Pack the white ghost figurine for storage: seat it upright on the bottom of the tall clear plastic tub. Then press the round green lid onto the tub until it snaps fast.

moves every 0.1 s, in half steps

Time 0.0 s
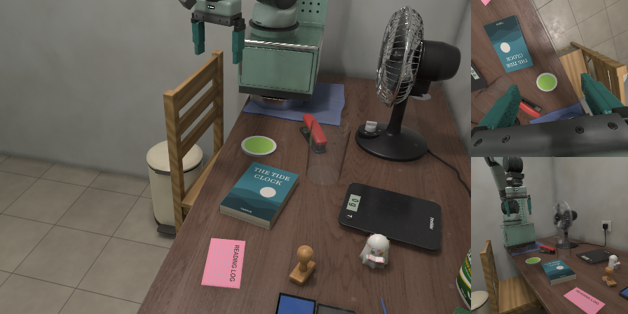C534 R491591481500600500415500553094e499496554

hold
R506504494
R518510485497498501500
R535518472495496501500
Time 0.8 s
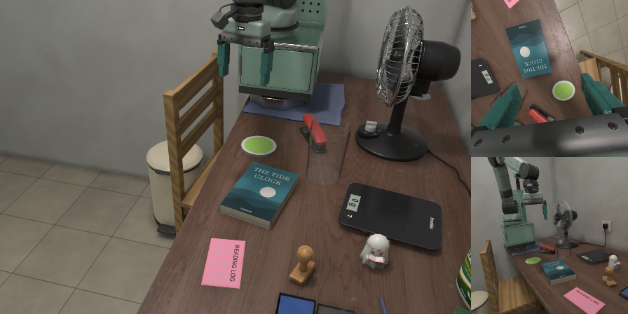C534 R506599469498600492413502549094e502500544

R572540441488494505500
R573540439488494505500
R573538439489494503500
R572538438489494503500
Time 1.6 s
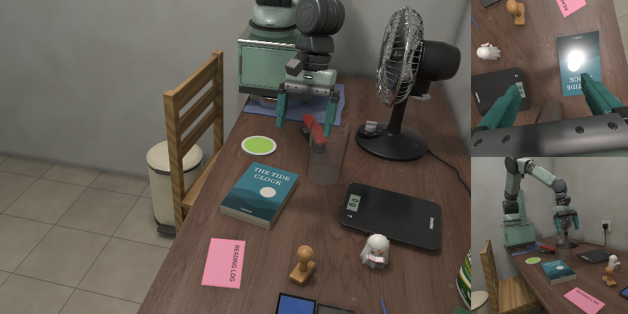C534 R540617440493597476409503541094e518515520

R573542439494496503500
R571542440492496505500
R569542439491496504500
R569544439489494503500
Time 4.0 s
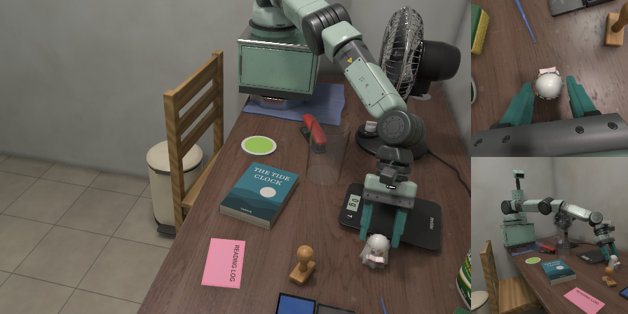C534 R574658399484586451405500531052e556580500

hold
hold
R498500499
hold
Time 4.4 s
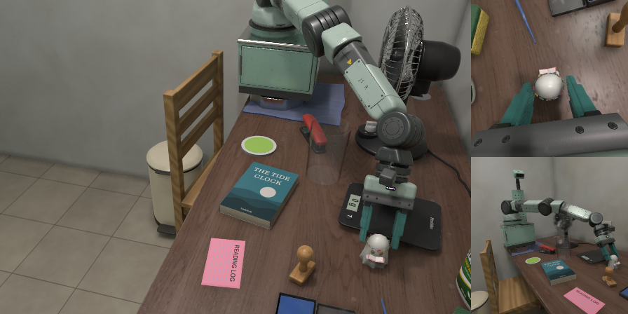C534 R574658399484586451405500531052e557581500

R500500500500500500496
hold
hold
R500500500500500500496
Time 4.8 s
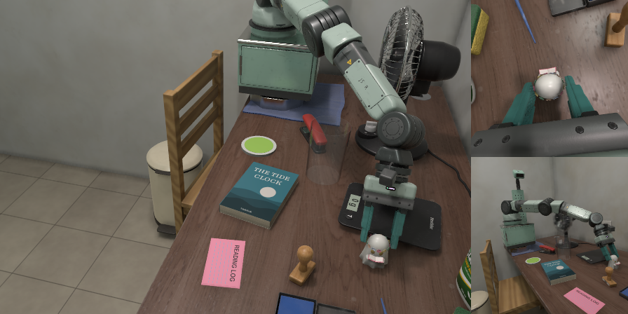C534 R574658399484586451405500531046e557581500

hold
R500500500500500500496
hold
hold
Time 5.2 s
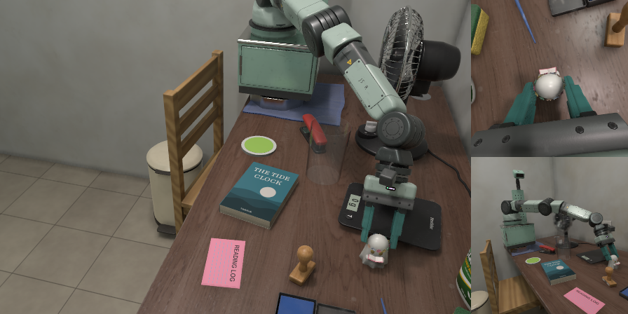C534 R574658399484586451405500531046e557581500

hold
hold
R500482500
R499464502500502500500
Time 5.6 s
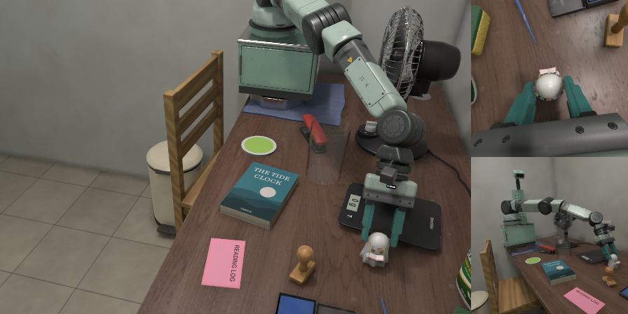C534 R574655399484586451405500531046e556579500

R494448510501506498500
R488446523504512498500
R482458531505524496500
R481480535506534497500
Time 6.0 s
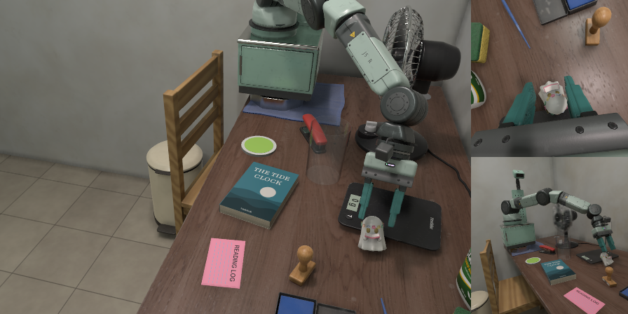C534 R571646405479587455410501544046e554564500

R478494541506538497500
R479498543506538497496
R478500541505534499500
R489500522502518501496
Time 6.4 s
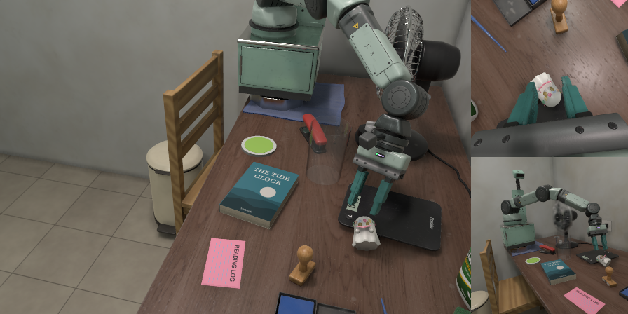C534 R567645413471589465424501565038e555559501

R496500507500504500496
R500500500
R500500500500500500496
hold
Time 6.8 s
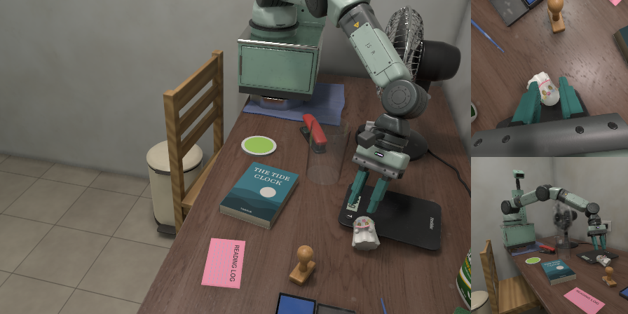C534 R567645413471589465424501565031e555558501

R500500500500500500497
R500502500498496499540
R502506501496490495540
R501508503493484491540
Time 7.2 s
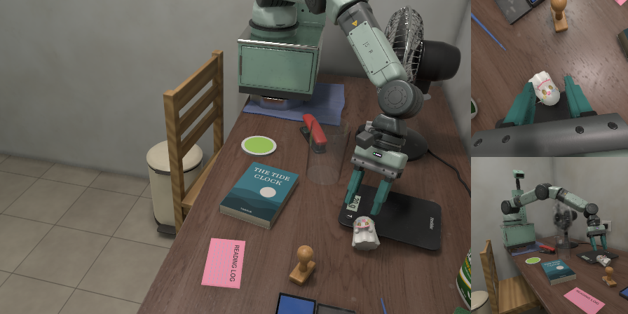C534 R567646413475589461421504561053e554556501

R504514505492476486527
R506516506490472485500
R505516508489470484500
R507516509490468482500
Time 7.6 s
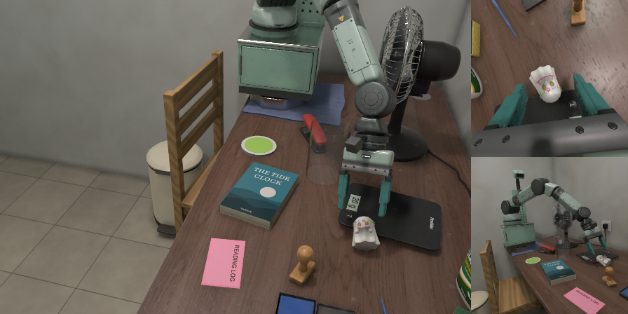C534 R568650415494587451411518542073e548548502

R508516507490468482500
R507518504490472485500
R506518501491476488500
R506524494493484491494
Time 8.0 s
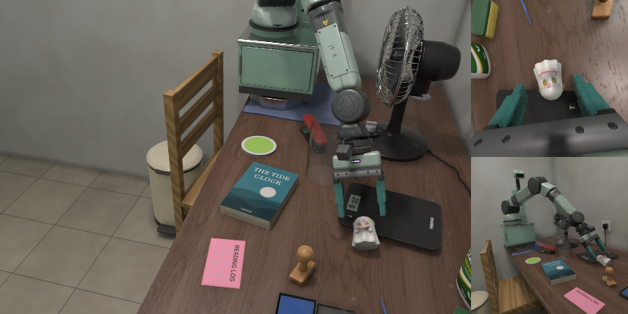C534 R570653415512584446407528524073e542547502

R506536482
R506540478
R506536478
R505524484
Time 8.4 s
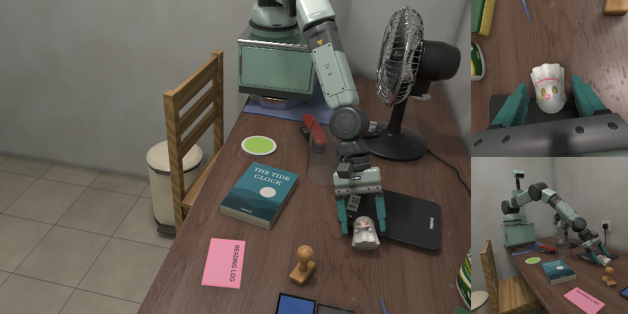C534 R571661411515583446407530521067e540557499

R500512493
hold
hold
hold
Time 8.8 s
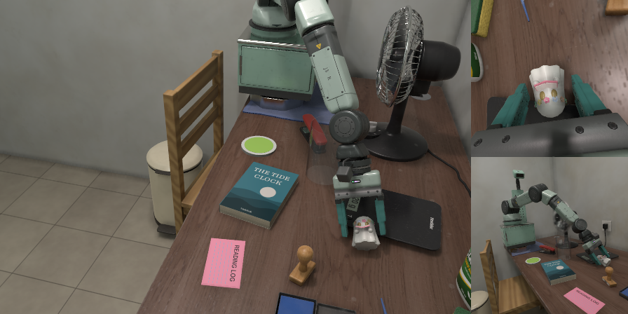C534 R571662410515583446407530521067e539559499

R500500500500500500495
hold
hold
hold
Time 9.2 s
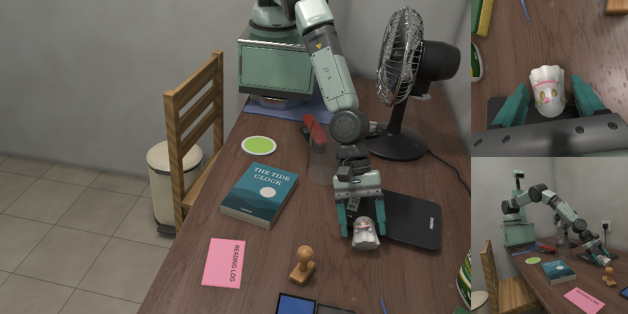C534 R571662410515583446407530521067e539559499

hold
hold
hold
R500500500500500500495
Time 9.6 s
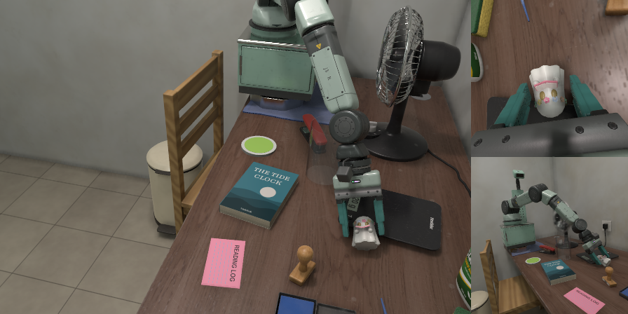C534 R571662410515583446407530521057e539559499

hold
R500500500500500500495
hold
R500500500500500500495
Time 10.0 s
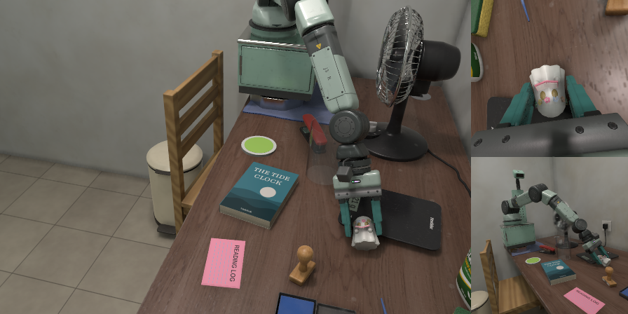C534 R571662410515583446407530521049e539559499

hold
R500500500500500500495
hold
R500500500500500500495
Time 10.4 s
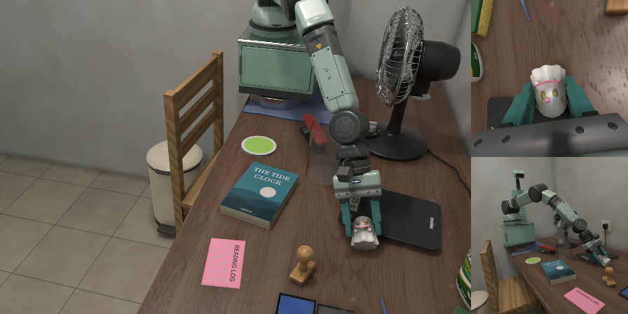C534 R571662410515583446407530521049e539559498

hold
hold
R500484500
R500466500
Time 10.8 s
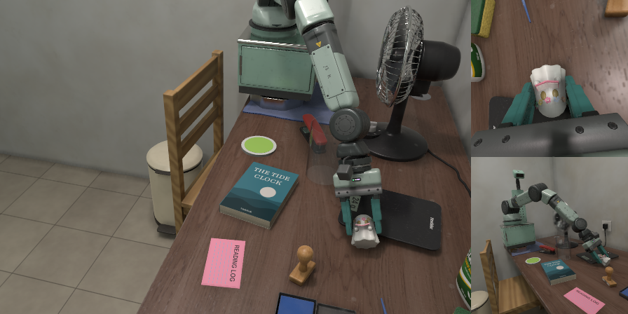C534 R571660410515583446407530521049e539558499

R499456502502502497500
R497456505504508493500
R492464509510516487500
R490476513513522482500
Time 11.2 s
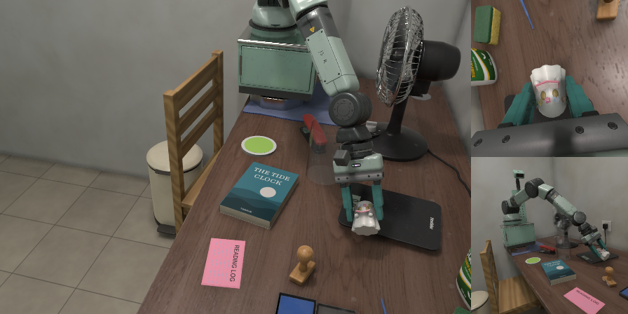C534 R570652411516584448410534528049e534552500

R488488512515524479500
R490496513515526479500
R487500513515526479500
R487500513515526479500
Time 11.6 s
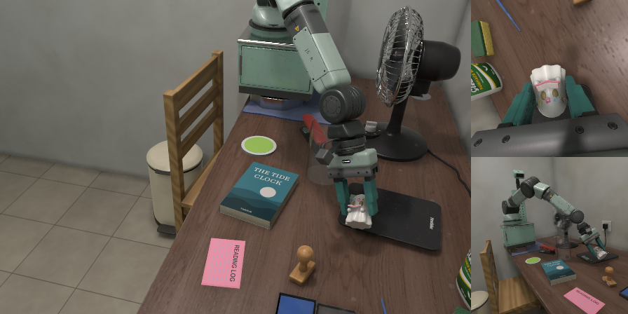C534 R567651415520587455426544551049e527551500

R487502513518526478500
R489502514517524480500
R487500513515526479500
R487502513515526479500
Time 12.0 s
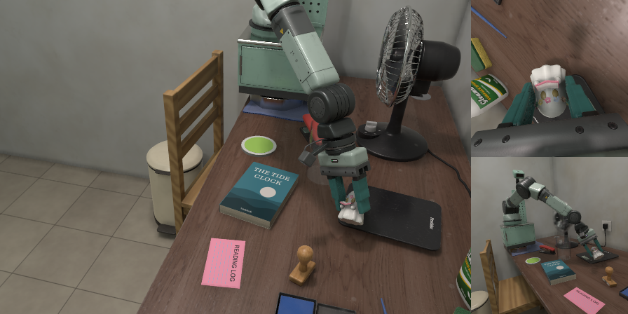C534 R565651418526588461446547569049e520552501

R487502513515526479500
R487502513515526479500
R487500513515524479500
R487502513515524479500
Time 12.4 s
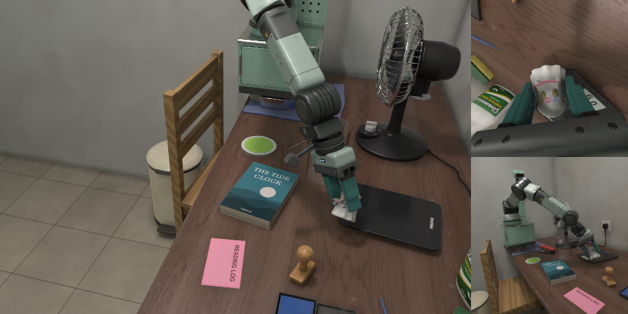C534 R562651421533588465468545583049e513554502

R487502513517526480500
R487504513517526480500
R487504513515526479500
R487504513515526479500
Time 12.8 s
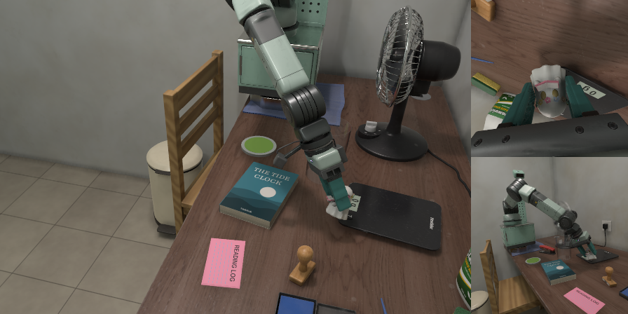C534 R559652423540586468490539592049e506556503

R487502513515526479500
R489504514515524479500
R487506513515524479500
R486508515515526479500
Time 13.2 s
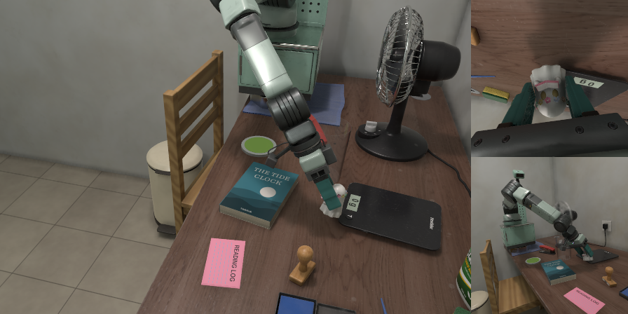C534 R556653427548582469516526595049e499558505

R487506513515526479500
R487508513515526479500
R487510513515526479500
R489510514515524479500
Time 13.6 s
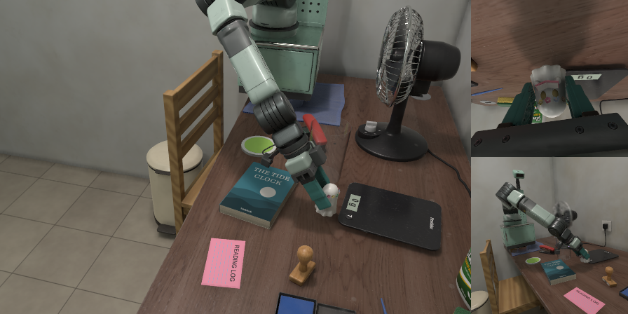C534 R554655430555577468538511592049e493562507

R489510510514522480500
R493510508511518486500
R496516507508512491500
R497526505
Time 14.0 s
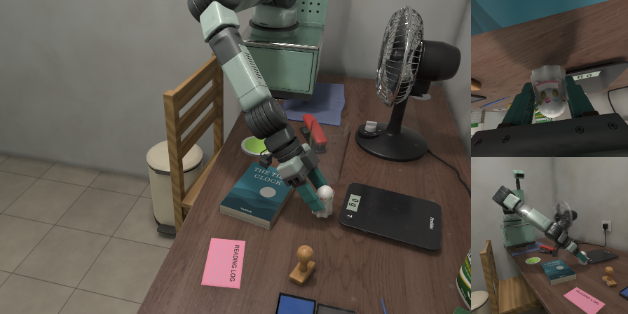C534 R552657431558574467549500587049e488566509

R496530502
R497528501
R500516500
R501504498
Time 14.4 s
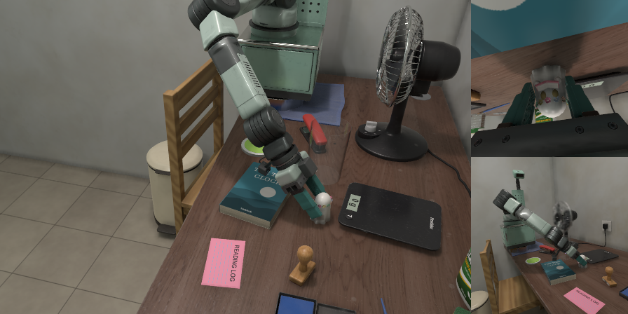C534 R552663432558574467549500587049e488570509

hold
hold
R499500502500502500510
hold
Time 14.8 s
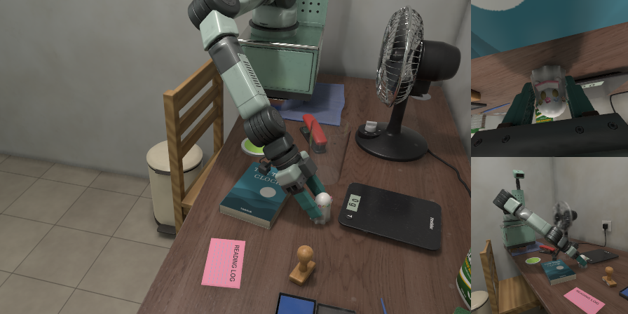C534 R552663432558574467549500587052e488570509

R500500500500500500500
hold
hold
R500498500503500506500
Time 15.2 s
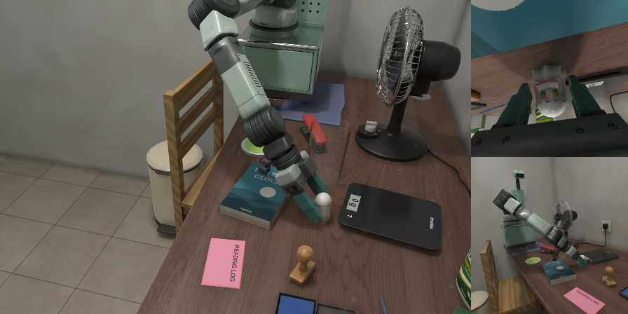C534 R552663432558574467549500587059e488570509

R500494500507500511500
R500486500510500518500
R497482501514500524500
R500478500514498527500
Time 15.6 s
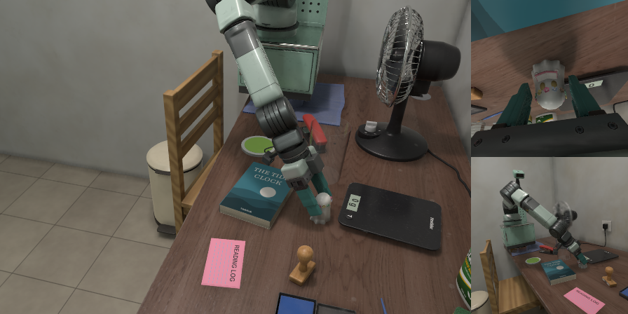C534 R552660432546585474549500587059e498560505

R500478500516498528500
R498478499517500531500
R497478501517500531500
R497482501517500531500
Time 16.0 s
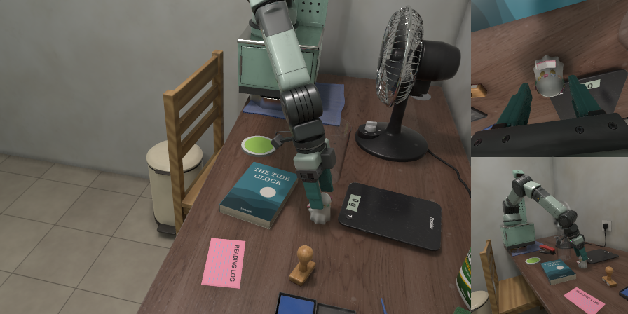C534 R551655432526595485549500587059e515550502

R498488499517500531500
R500494500516500528500
R500498500516500528483
R500500500512498523500
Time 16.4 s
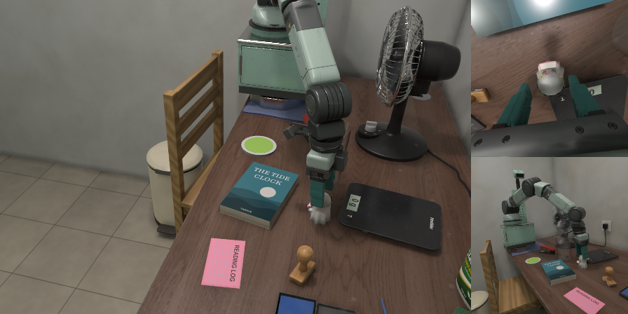C534 R551654432507600496549500587059e530551500

R502502501509498517500
R499508502
R502514501
hold
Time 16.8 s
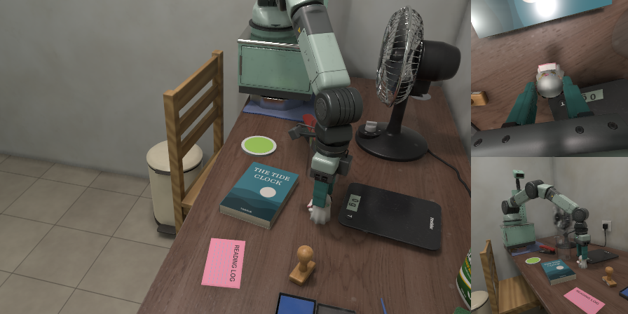C534 R551655432500600500548500588042e534554499

R500504500
hold
hold
R500504500500500500497
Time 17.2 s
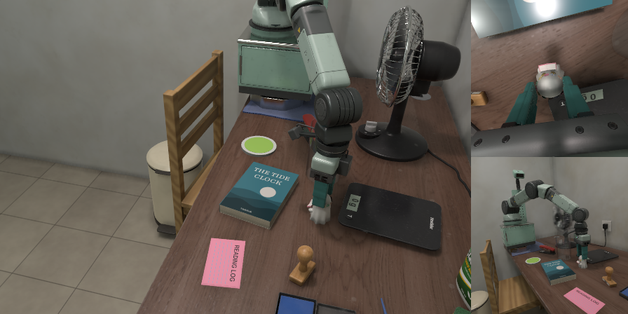C534 R551655432500600500548500588042e534554499

hold
hold
R500504500500500500497
hold
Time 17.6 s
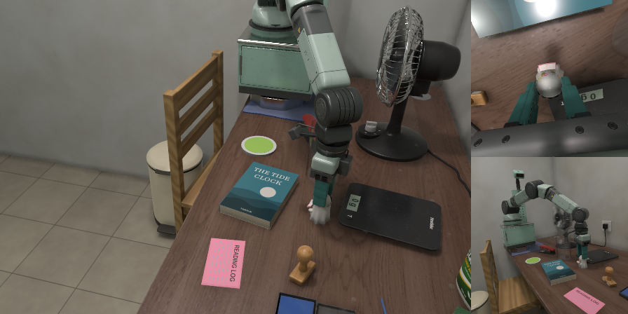C534 R551655432500600500548500588038e534554499

R500504500500500500497
hold
hold
hold
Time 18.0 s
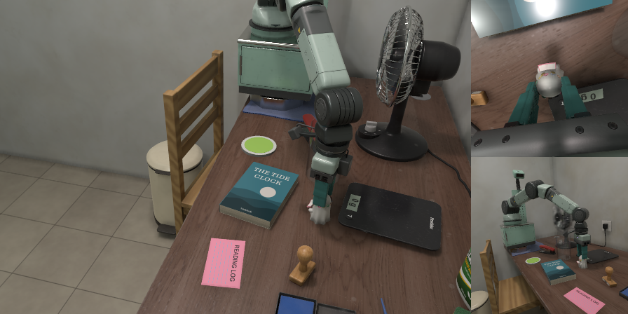C534 R551655432500600500548500588037e534554499

hold
R499490502
R499474502500502500500
R501458503500508500500
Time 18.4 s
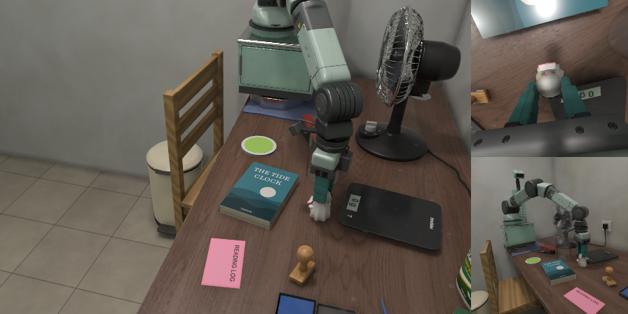C534 R551651432500600500549500587037e534552500

R503450506500516500500
R503448511500526500497
R504446514500532500500
R504446516500534500500
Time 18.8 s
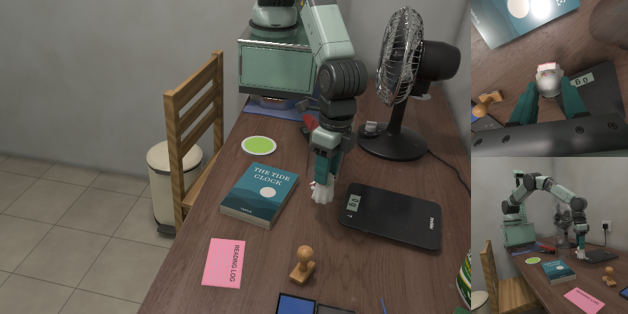C534 R552640435500600500566500575037e535542503

R504444516500536500500
R502446515502536501500
R504444516502536501500
R504450516500536500500
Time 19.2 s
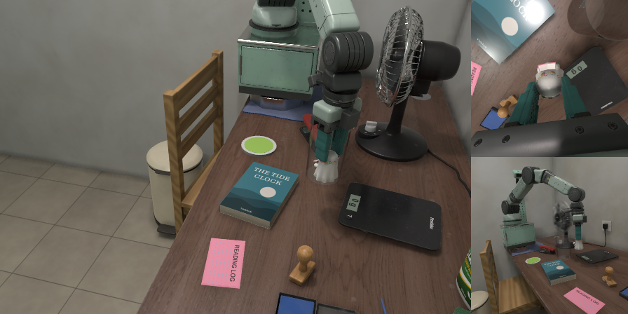C534 R553628438500600500584500554037e537532508

R505454519500536500500
R504458521500536500500
R505462524500536500500
R506468525501534498500
